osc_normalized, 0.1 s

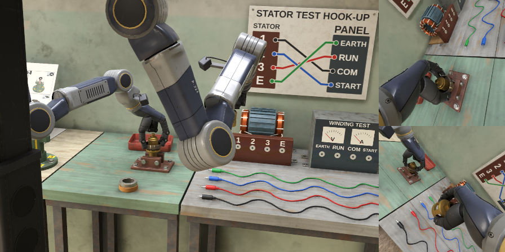R 437 -286 207, 0 0 -100, 84 55 0, 39, tips 15 19 124, 23 73 125, 6 73 126, -10 43 56, -22 42 51. L 496 -26 80, 0 0 -100, -87 50 0, 46, tips 15 -15 124, 24 -75 125, 6 -75 125, -10 -40 63, -21 -40 58. Base. Camera -718 -680 548, 88 39 -28, 41 -91 3

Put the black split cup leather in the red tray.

[0.000, 0.000, 0.000, 0.000, 0.000, 0.000, 0.49, 0.000, 0.000, 0.000, 0.000, 0.000, 0.000, 0.000, 0.000, 0.000, 0.000, 0.000, 0.000, 0.000, 0.000, 0.000, 0.000, -0.002, 0.077, 0.000, 0.000, 0.000, 0.36, 0.001, -0.007, -0.001, -0.001, 0.007, -0.001, 0.000, 0.008, -0.001, 0.000, 0.000, -0.006, 0.000, 0.000, 0.000, 0.000, 0.000, 0.000]
